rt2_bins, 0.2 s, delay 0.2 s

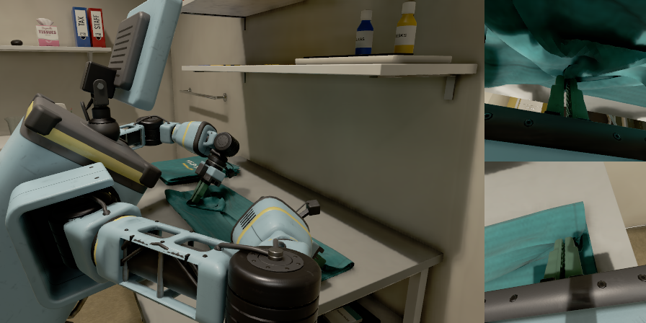R 549 -294 807, 74 1 -67, 1 -100 0, 3. L 441 177 816, -58 0 -81, 0 -100 0, 6. Base. Camera 55 -799 1236, 48 83 -27, 86 -50 0

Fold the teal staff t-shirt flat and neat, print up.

0 128 128 129 128 128 128 247 128 128 129 128 126 128 249 128 128 128
